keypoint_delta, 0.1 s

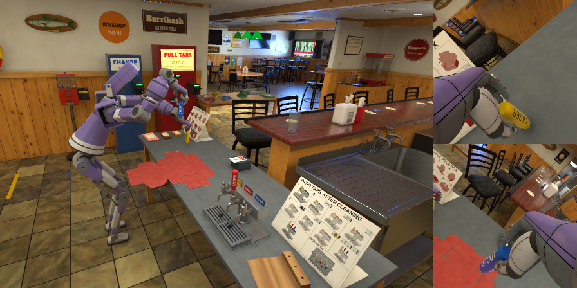R -219 381 1630, 0 100 0, 81 0 58, 22, tips 15 27 124, 23 64 125, 6 64 125, -10 42 56. L -228 769 2125, 0 100 0, -93 0 -37, 48, tips 15 -15 124, 23 -78 125, 7 -78 125, -10 -40 66. Base. Camera 881, 2 38 93, 100 -4 0

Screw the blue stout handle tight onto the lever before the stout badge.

R500500500512500509488499492t502521494i499490497m500489496r500500500 L500500500505499502494499498t500496500i500503500m500504500r500500500 B500500500
